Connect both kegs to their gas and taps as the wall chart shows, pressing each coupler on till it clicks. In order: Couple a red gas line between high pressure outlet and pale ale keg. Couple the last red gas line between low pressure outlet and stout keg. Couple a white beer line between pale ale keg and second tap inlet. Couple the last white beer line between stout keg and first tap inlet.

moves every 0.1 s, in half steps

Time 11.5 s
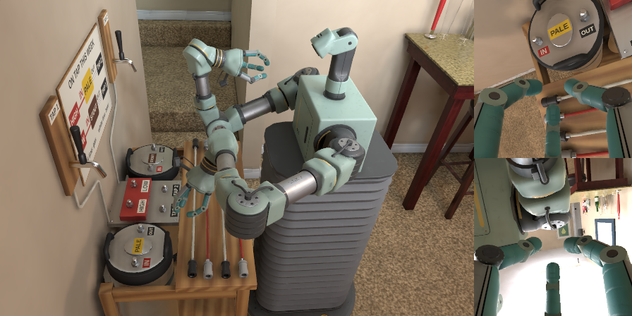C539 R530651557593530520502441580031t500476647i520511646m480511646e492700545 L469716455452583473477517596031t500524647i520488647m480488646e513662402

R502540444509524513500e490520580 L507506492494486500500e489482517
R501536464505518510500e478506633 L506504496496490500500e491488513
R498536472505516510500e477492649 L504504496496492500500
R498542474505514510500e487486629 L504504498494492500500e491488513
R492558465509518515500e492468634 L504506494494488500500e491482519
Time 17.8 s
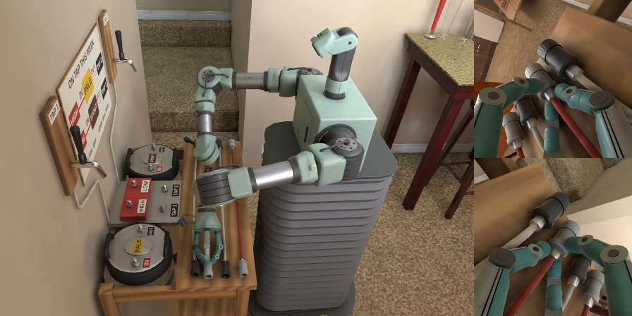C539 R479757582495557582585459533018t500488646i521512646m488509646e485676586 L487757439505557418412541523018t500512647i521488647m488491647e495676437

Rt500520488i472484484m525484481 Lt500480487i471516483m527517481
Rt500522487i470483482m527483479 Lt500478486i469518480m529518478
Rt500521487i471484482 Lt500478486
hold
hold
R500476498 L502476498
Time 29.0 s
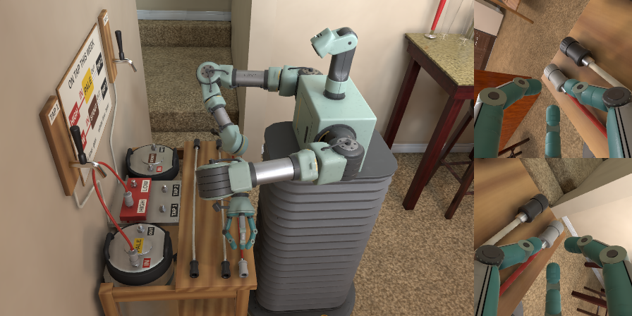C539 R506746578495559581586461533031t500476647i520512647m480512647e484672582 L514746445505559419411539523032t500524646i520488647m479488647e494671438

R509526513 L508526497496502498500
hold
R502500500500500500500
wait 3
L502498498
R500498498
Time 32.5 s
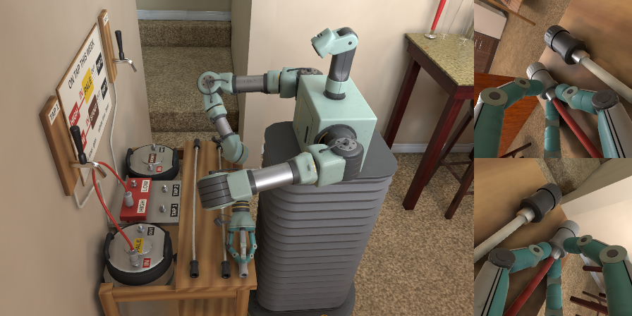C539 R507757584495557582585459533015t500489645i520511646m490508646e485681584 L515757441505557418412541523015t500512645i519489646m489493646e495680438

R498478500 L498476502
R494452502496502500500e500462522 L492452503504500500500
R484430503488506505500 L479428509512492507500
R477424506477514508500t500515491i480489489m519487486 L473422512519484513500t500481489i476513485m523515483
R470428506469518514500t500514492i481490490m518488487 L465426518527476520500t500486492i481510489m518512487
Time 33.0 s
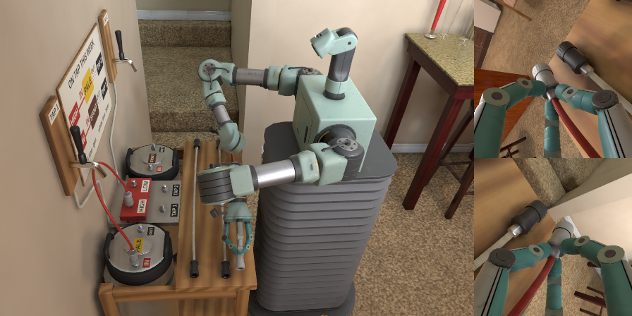C539 R503747584497563577588464532014t500489645i518509645m490508646e485672591 L511746442506563422409535521014t500512645i517491645m489492646e496671434

R466438506467522514500 L461436519530474522500
R462450503465522516500 L456448521532472524500
R462456503465522516500 L454454523532472524500t500485492
R460460501465520516500 L452460525530472524500
R460464501465520516500 L452462527530472524500e526494452
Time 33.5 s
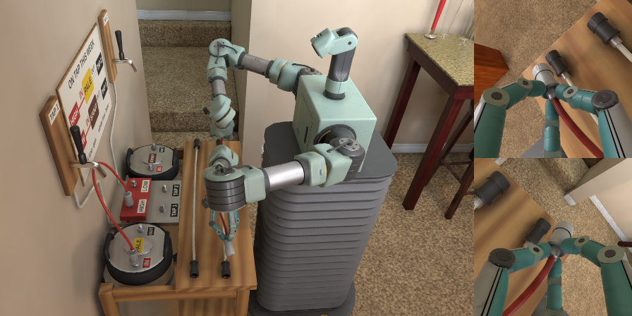C539 R495737585500581558595482525014t500489645i518509645m490508646e494661612 L501736448508580441401515507014t500512646i517491645m489493646e502661420

R458466499465522516500 L450466530530474524500
R458470499465522516500 L452468531532474522500
R456472497465522516500 L450470532532474524500
R456474495465522516500 L449472534532472524500
R456476493465522516500 L445474538530472524500
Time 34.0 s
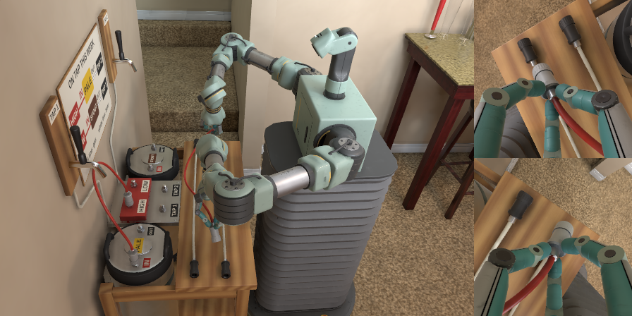C539 R485732583498594535599498511014t500489645i518509645m490508646e504660627 L490730456502593463401497488014t500512646i517491645m489493646e506662411

R457476491465522516500 L445476540530472522500
R455478491465520516500 L443476542530472524500
R451480488465522516500 L443478544532474524500
R451482486465522516500 L440480548532474524500
R449482484465522516500 L440482550532474524500
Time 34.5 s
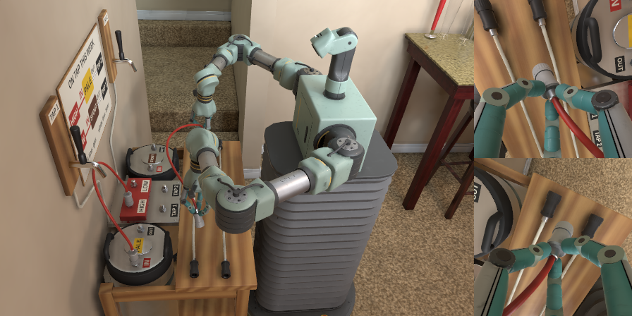C539 R474728580491599510599510493014t500489645i518509645m490508646e512664636 L476726466491598485407486466014t500512646i517491645m489493646e507667409

R449484480465520518500 L438484554532472524500
R447486478465522518500 L436484558532472524500
R446488476465522516500 L431486561532472524500
R442488474465522516500 L427486565532474524500
R436490467465522516500 L423490573532474524500t500484491i479511488m519512486
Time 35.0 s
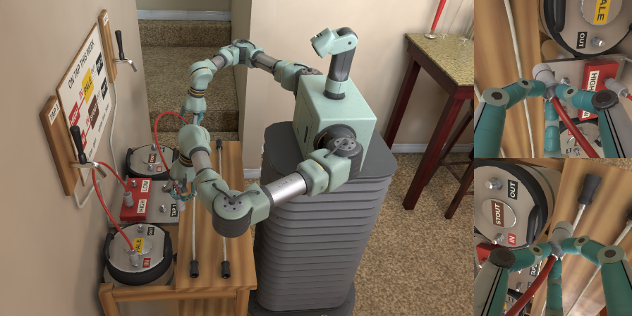C539 R461726575479597486595516474014t500489645i518509645m490508646e515670639 L461723480474597505420481444014t500512646i517491645m489493646e505675413

R433492461465520516500 L416490578530474524500t500485492i481510489m518512488
R429494455469518514500 L412494584526476522500t500483490i478512487m521513485
R427496451475514512500t500517490i478489487m520486485 L409496588521482518500t500481489i475513485m523515483
R428498447t500515492i479490489m519487487 L407498592513488511500t500479487i473514482m525516480e461504595
R426500441t500515491 L405500593
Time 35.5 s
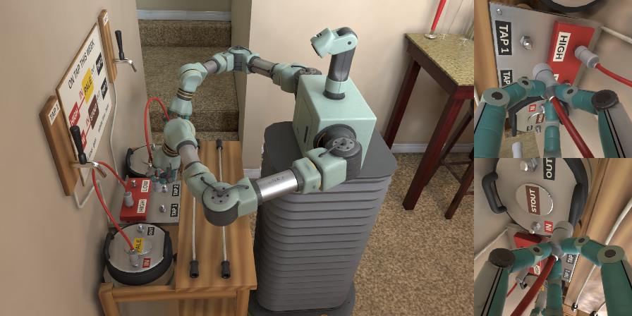C539 R445725564470591471590517460014t500489645i518509645m490508646e511676635 L440723499461591515431483430014t500512645i517491645m489492646e499681427

R426504437t500514492i481490490m518487488 L403502591
R426508435 L405506587
R430512435t500516491i479489488m519486486 L412510578
R438512439t500518490i476488486m522485484 L421512567
R450512448t500520488i474486484m524484481 L436512548
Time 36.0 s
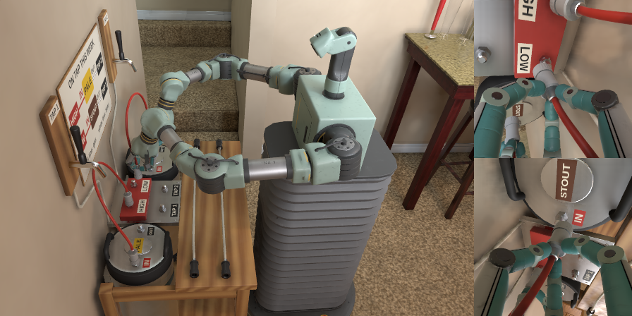C539 R429728551470591471590517460013t500489645i518509645m490508646e498678619 L420726517461591515432483429014t500512645i517491645m489492646e492679454

R465510461t500519489i475487485m523484483 L454510531
R480506476t500514492i480490489m518487487 L473504514
hold
L500496500t500484492i479511488m519513487
Lt500486492i480510489m518512488
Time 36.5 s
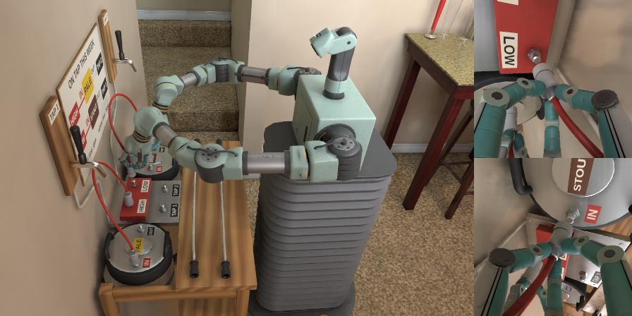C539 R425730547469591471590518460014t500489645i518509646m490508646e495679613 L415727520461591515432482429014t500512645i517491645m489492646e492678465

hold
Lt500485492
hold
L504496496
L506496494
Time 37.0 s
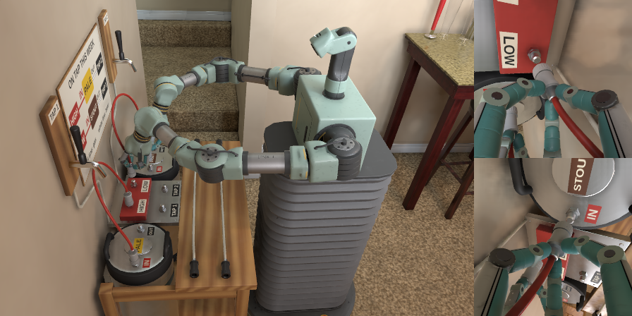C539 R425730547469591471590518460014t500489645i518509646m490508646e495679613 L415727520461591515432482429014t500512646i517491646m489492646e492678465

hold
hold
L504496498
hold
hold
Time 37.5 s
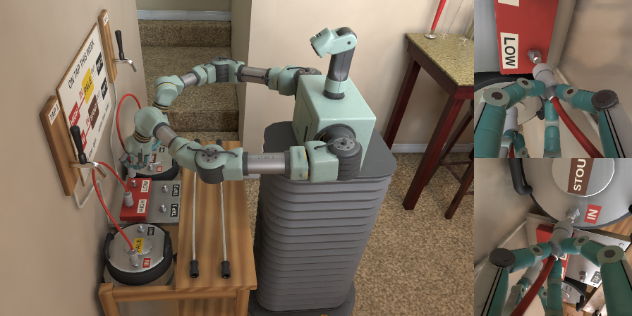C539 R425730547469591471590518460014t500489645i518509646m490508646e495679613 L415727519461591515432482429014t500512646i517491646m489492646e492679464

hold
hold
R502508494502502494500 L504508496500500498500
R502520494505502490500 L502520496498500498500
R503528492505500490500 L502528496
R502526496 L502526496
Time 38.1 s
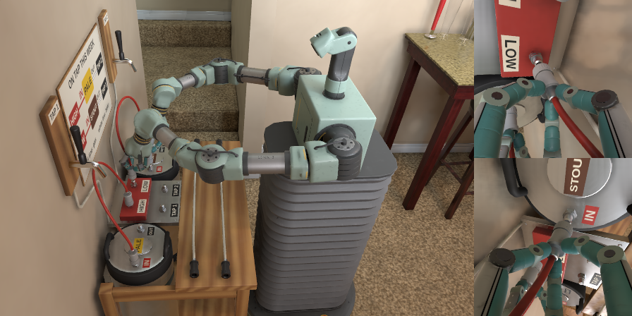C539 R425733546473592473590515460014t500489645i518509646m490508646e493679610 L415730519462591515431483429014t500512646i517491646m489492646e492680465

R502524498 L504524496
R502522498 L504522498
R502522498 L504522498
R504522498 L504522498
R504524498t500516491i479489488m519486486 L504522498
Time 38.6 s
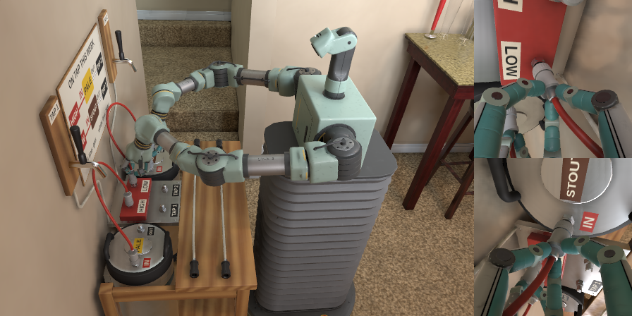C539 R425738546473593473591515460014t500489645i518509645m489508646e493682610 L415735519462591514431482430014t500512646i517491646m489492646e493683466

R502530498t500518490i477488486m522485484 L504528498t500483490i478512487m521513485
R500532498t500520488i474487484m524484481 L502530498t500481489i475513485m523515483
R500536498t500521487i473486483m526483480 L500534496t500479487i473514482m526516480
R502534500
hold
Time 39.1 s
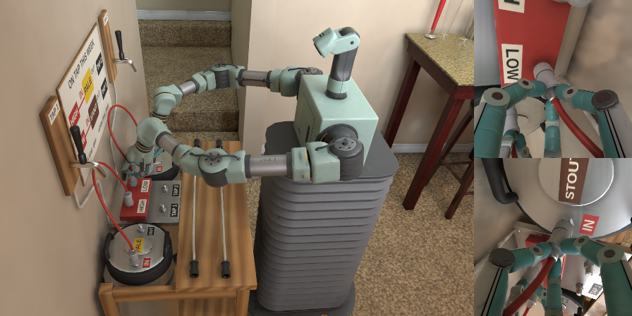C539 R425740546472592473590516460013t500489645i517509645m489508646e493684609 L415737519461591515431482430013t500512645i517492645m489493646e493685467

R502516500 L500514496498500496500
R502506500 L500504496
R502498498 L500494496
R502490498 L502488496
L504486496
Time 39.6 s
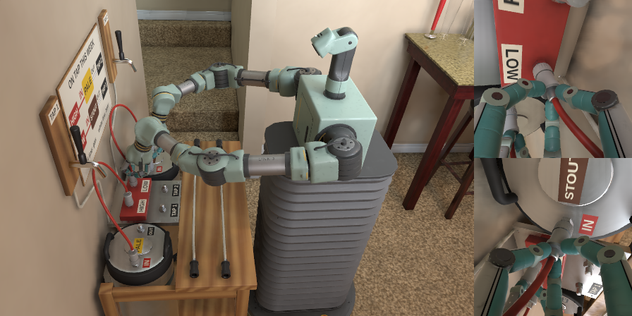C539 R425740547474593473591514460013t500489645i517509645m490508646e493683609 L415737519463592514431483430014t500512645i517491645m489493646e493684467

R504490498
hold
hold
hold
L504488498
Rm525483480 Lm525516480
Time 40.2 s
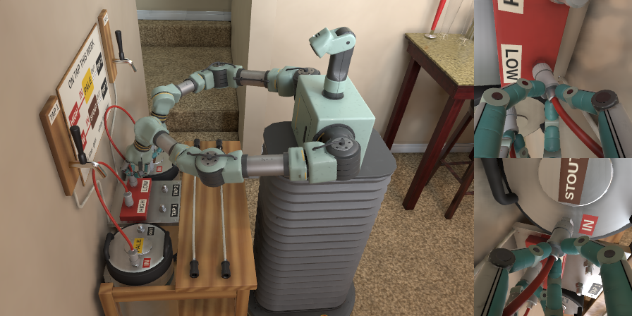C539 R425739547474593473591514460013t500489645i518509645m490508646e494683610 L415737519463592514431483430014t500512645i517491646m489492646e493683466

R504494498t500514492i479489488m519487486 L504490498t500486491i479512487m519512486
R504496498t500501497i491496496m504495495 L506492498t500499498i491505496m504504496
R504494498t500490501i501502501m492502500 Lt500510501i502499500m492497500
R504490498t500488501i503503501m490504501 L508488497t500511501i503497501m490496501
R513480509t500488502i503504502m490505502 L521478489t500511501i503496501m490495501
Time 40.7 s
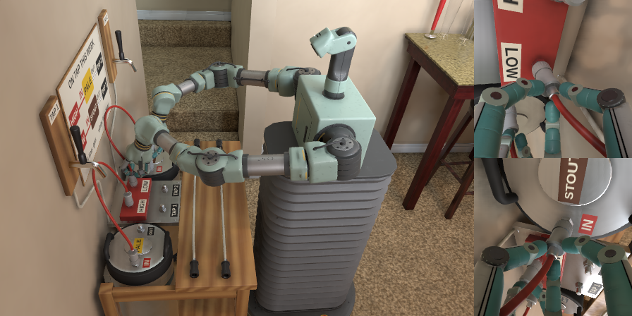C539 R425739547473593473591515460023t500481646i519510646m484509645e494682610 L415735519462591514431482430023t500519646i518490646m484491645e493683466

R528470522t500495501i502503501m494503501 L540472479t500505501i503497501m494497501
R549458540504498498500i501501500m498501500 L563460458496504496500t500501500i501499500m498499500
R565448551510494495500t500501500 L584452444490508493500t500499500
R569450551521488491500 L591454430483516487500m501500500
R565458545529482488500i500499500 L590464426475520480500
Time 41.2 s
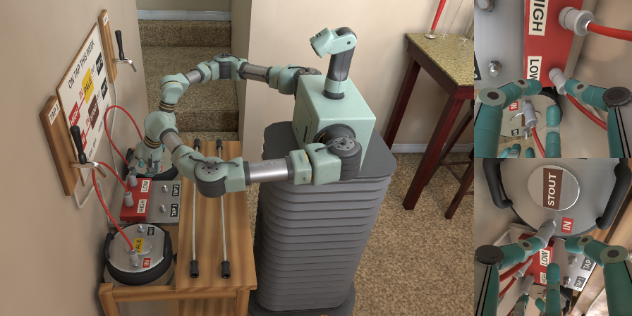C539 R435731555476594477592515464032t500476647i521512646m479512646e498676619 L427728511465593511428481433032t500524646i520488646m479488646e493679449

R556472536533478484500 L580476425472526474500
R550480532535476484500 L571484427470526472500
R546488525535476484500 L565490428468528472500
R544490523535478484500 L561494430468528474500
R543494519535478484500 L559498432468528474500
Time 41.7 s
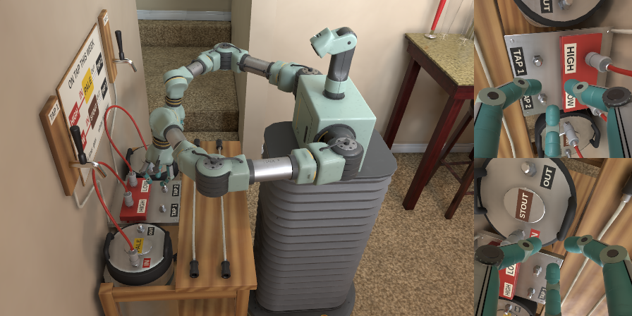C539 R446727563488599499598512483032t500476647i521512647m479512646e497665618 L443725495483598495413483453032t500524646i520488646m480488646e494667440

R541496519535478484500 L557500432470526476500
R539502515535478484500 L553504432470526476500
R535504517535478484500 L551506433470526476500e502480494
R535508515535478484500 L549510435468526474500
R533508514535478484500 L549512437468526474500
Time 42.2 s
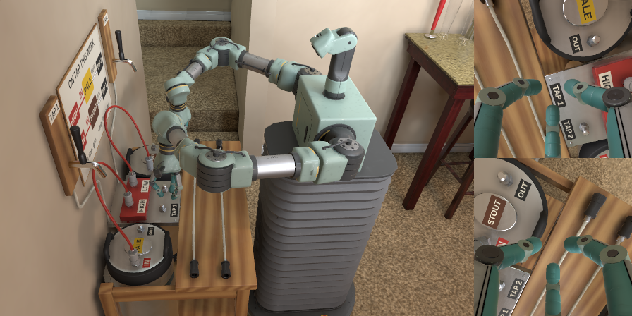C539 R454728568497597523600502502032t500476647i521512647m479512646e494658612 L455726480498597474404492475032t500524646i520488646m480488646e495661437

R533512512535478486500 L547514437468526476500
R531514512535476486500 L545518437470528476500
R531516512535476486500 L543520437470528476500
R529518512535478484500 L542522439470526476500
R529522512535478484500 L540526441468526476500
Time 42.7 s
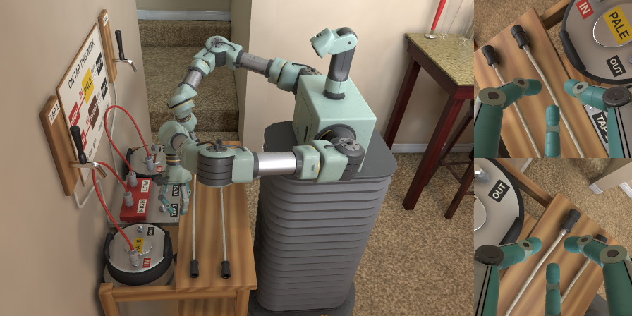C539 R460731571501588548598489518032t500476647i521512647m479512646e490654602 L464730466508587452400506495032t500524646i520488646m480488646e495657437

R527526512535478486500 L538528441468526476500
R527530512535478486500 L538532443468528476500
R525532514535478486500 L536534442470528476500
R525536514535478484500 L536540444470528476500
R523542514535478486500 L532544446470526476500
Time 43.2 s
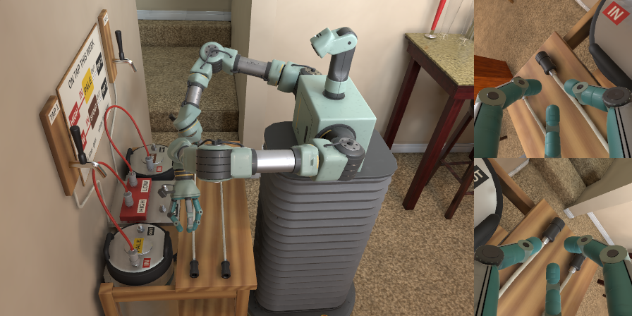C539 R466738575500572569592473529032t500476647i521512647m479512646e486656589 L472737453510572431404525512032t500524646i520488646m480488646e494657441

R519546513533480486500 L528548452472524478500
R515548513529482488500 L523548458475522482500
R511546513519486491500 L516546467483516487500
R509542513510492495500 L514542475
R505528508 L507528486496504498500
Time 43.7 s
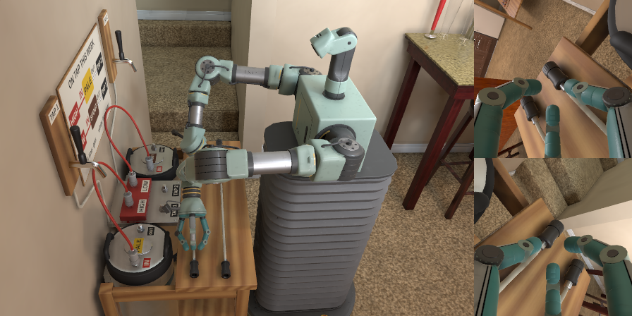C539 R468748578496558581585459533032t500476647i521512647m479512646e483664579 L476747444508558419411540520032t500524646i520488646m480488646e493664445

hold
L502502498498500500500
hold
hold
R501510508 L502510494
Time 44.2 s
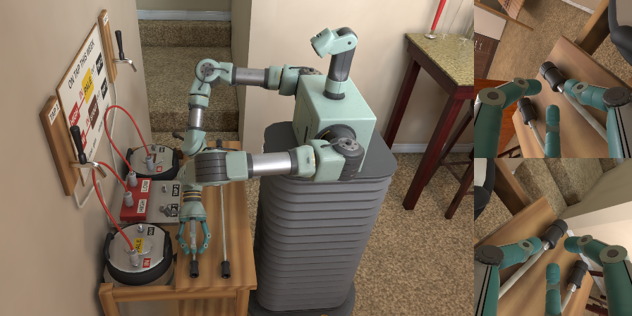C539 R468750579496558582585459533032t500476647i521512647m479512646e483665578 L476749443508557418411541520032t500524646i520488646m480488646e493666446

R501524516 L503524486
R502534522 L503534480
R500532522 L503534480
R501528516 L503528486
R501520510 L505522490
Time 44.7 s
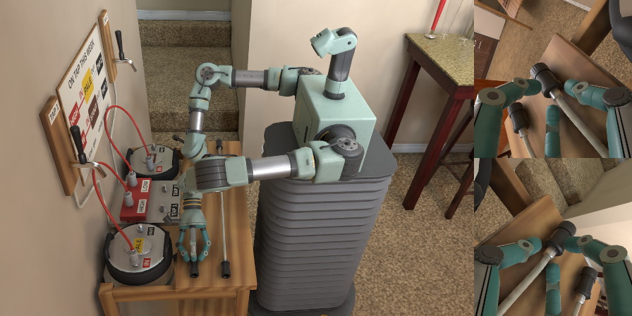C539 R468756583496558582585459533032t500476647i521512647m479512646e483670580 L477756440508557418411541520032t500524646i520488646m480488646e493671444

R504512504
L504508496
Rt500503501i496498500m502497501 Lt500498501i496502500m502503500
R506508502500498498500
Rt500502501i498499500m502497501 Lt500498501i496503500
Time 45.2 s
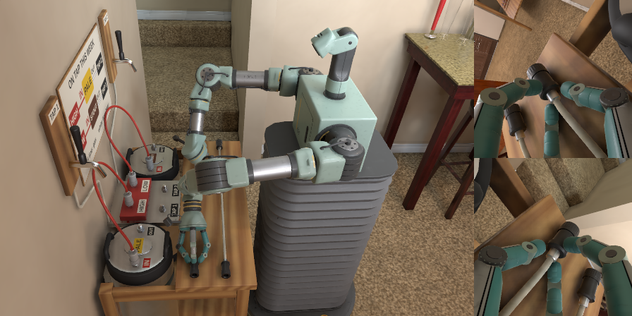C539 R468757583495557582585460533024t500483645i520511647m483512646e483671580 L477757440508557418411540520025t500518645i519488647m483488646e493672444

Rt500502501i500500499m502496500 Lt500498502i501500500m502503501
Rt500503501m503496500 Lm502503501
Rm503496500 Lt500497501m502503501
Rt500503501i499501500m503496500 Lt500496500m503504500
Rt500502499i494498498m503496498 Lt500496500m504504500
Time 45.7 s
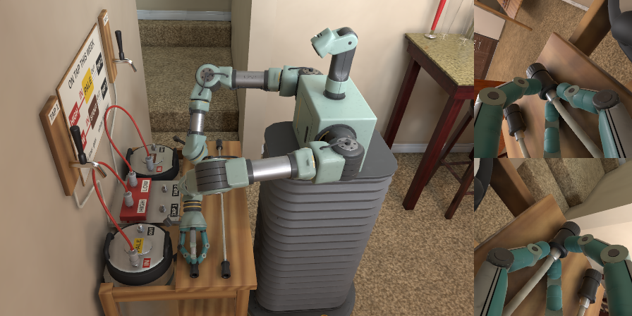C539 R468757583495557582585460534019t500487646i522512646m488509647e483671580 L477757440508557418411541520020t500513646i521488647m487491647e493672444

Rt500510494i483491492m514490491 Lt500498499i494503498m504504498
Rt500517489i473485484m523485482 Lt500490494i483510492m514510491
Rt500520488i471484482m525484480 Lt500482489i473516484m524515482
Rt500519488i472485483 L504500498502502500500t500479487i471517481m526516479
hold
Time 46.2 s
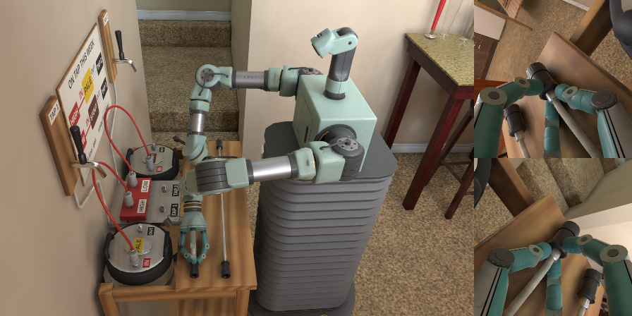C539 R468757583495557582585459533016t500489645i520510645m489508645e483671580 L477757439508557418411541520016t500511645i520490646m489492646e493673444

hold
Lm526516480
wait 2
R500476498 L500476500
R500452498496502500500 L498452500504498500500
R496428494488508505500 L492426497512492507500e509444461
